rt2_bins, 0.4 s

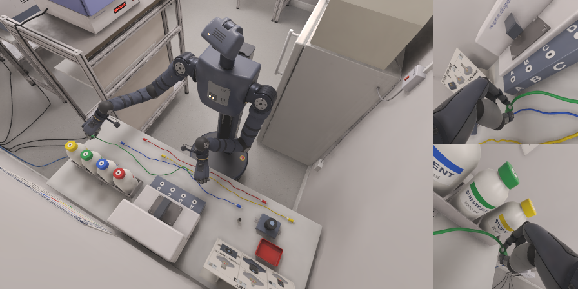R 563 -564 924, 10 -34 -94, 98 -12 15, 2, tips 14 36 124, 15 61 125, 6 44 64, -10 41 57, -22 41 52. L 477 113 909, 1 25 -97, -96 -27 -8, 4, tips 15 -31 125, 17 -57 127, 6 -45 63, -10 -41 57, -22 -42 51. Base. Camera 829 333 2060, -45 -20 -87, -48 88 5

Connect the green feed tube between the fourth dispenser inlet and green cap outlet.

0 144 151 188 200 114 97 255 128 127 128 128 129 129 128 128 128 128 129 128 128 129 127 150 79 153 53 106 149 255 128 128 128 128 128 128 128 128 128 128 127 127 128 128 128 128 128 128
